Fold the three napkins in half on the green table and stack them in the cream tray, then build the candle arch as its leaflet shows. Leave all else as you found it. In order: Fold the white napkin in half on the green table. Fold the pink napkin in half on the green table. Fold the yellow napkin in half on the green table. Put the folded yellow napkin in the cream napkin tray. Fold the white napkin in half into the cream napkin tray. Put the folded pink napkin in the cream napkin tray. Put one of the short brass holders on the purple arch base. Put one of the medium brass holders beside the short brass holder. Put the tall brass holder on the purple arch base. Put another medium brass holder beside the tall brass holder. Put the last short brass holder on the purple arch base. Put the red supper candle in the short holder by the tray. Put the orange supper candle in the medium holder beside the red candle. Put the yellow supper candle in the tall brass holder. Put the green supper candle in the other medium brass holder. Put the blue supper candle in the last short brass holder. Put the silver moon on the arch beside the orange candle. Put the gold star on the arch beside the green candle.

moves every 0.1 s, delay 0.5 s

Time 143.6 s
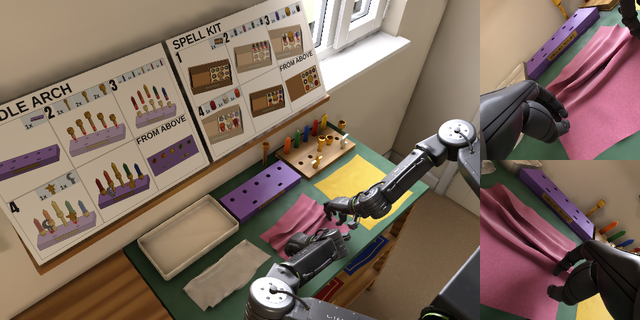C546 R581765436500600500435500576024t513526604i517553605m504572605r489555602l477555592e658692452 L550765405501600499565499424010t513471604i518449605m504448605r489446602l477445592e519695333

R504505496t500499501i500500501m500497500 L505505495
R503506496t500499500i500501500m500498500 L504506495
R503507497t501507497i500496499m500495499 L503507496
R502506497t500494501i500503500m500497500 L503507497
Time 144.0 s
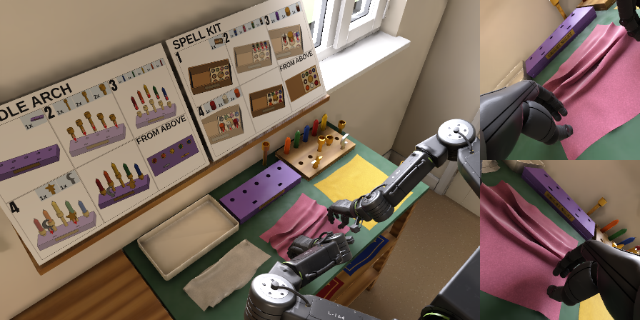C546 R582766434500600500435500576017t513526604i517553605m504558605r489554602l477555592e658691452 L552766403500600500565499424014t513474605i518447605m504447605r489446602l477445592e520693334

R502504498i500504501 L502505498
hold
R501501499
L501500499
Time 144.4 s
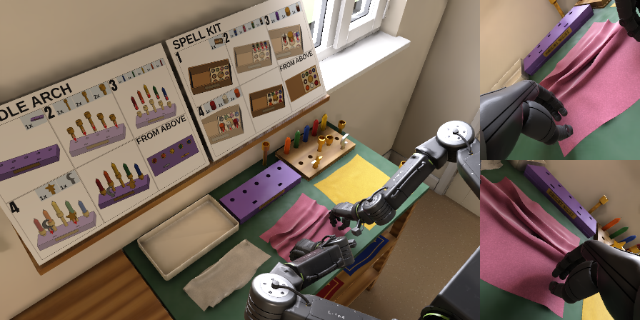C546 R584769433500600500435500576005t513534602i518549604m504555605r489554602l477555592e658693452 L554768402501600499565499424014t513474605i518447605m504447605r489446602l477445592e520694334

hold
hold
hold
R500501499 L500501499
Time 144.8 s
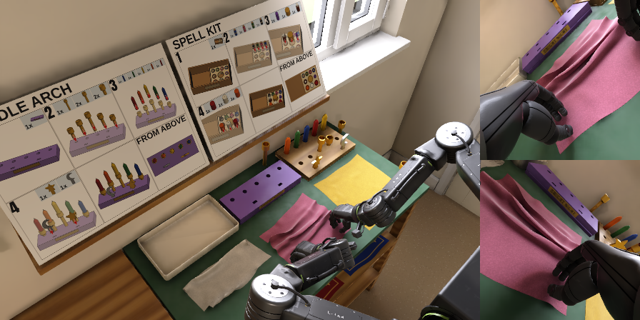C546 R584770432500600500435500576014t513526604i518553605m504553605r489554602l477555592e657694452 L554770401501600499565499424014t513474605i518447605m504447605r489446602l477445592e520695334

R501502499 L500502499
R501502499 L500502499
R501502499 L501502499
R500502500 L501502499
R500503500 L501502499
Lt500501500
R502502498 L501502499
